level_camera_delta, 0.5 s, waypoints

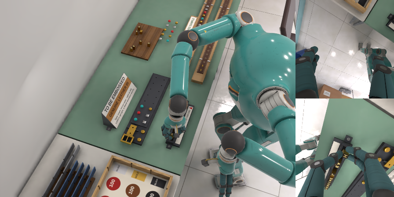R 109 1329 790, -4 100 1, -99 -4 -11, 8, tips 0 -13 145, 12 10 145, -12 13 147. L 258 1159 523, 0 100 0, -9 0 100, 126, tips 0 75 145, 12 -74 147, -12 -74 147. Base. Camera 1394, 0 80 60, 100 0 0

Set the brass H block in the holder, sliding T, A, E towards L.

R501517501500500500492t500503498i500500500m500495499 L500500500500500500500 B500500500
